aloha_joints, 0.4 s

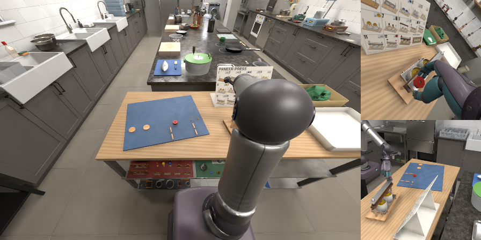R joints -8 16 -28 98 -24 43 58, 526 -191 1037, -1 1 -100, 50 -87 -2, 44, tips 15 17 124, 24 76 125, 5 76 125, -10 41 62, -22 40 56. Torso joints 627. Base. Head 0 48. Camera 20 153 1511, 67 0 -74, 0 -100 0
[-0.148, 0.283, -0.485, 1.708, -0.426, 0.756, 1.005, 0.46, 0.015, 0.017, 0.124, 0.024, 0.076, 0.125, 0.005, 0.076, 0.125, -0.010, 0.041, 0.062, -0.022, 0.040, 0.056, 0.627, 0.000, 0.000, 0.000, -0.002, 0.836]

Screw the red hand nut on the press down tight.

[0.307, 0.206, -0.150, 1.774, 0.164, 0.530, -0.206, 0.44, 0.015, 0.018, 0.124, 0.024, 0.076, 0.125, 0.005, 0.075, 0.125, -0.010, 0.041, 0.066, -0.021, 0.039, 0.059, 0.627, 0.000, 0.000, 0.000, -0.003, 0.836]
